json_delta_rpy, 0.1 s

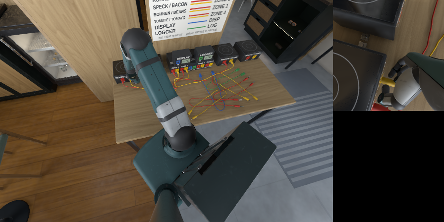R 675 -98 830, 72 32 -62, -41 -53 -75, 11, tips 17 28 107, 17 66 107, 6 43 74. Base. Head -41 62. Camera -13 131 1579, 35 -31 -88, -66 -75 0

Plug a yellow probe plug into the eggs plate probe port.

{"arm": {"position": {"x": -5.9, "y": -2.4, "z": 4.2}, "middle": {"middle_x": 0.2, "middle_y": -0.1, "middle_z": 0.9}}}
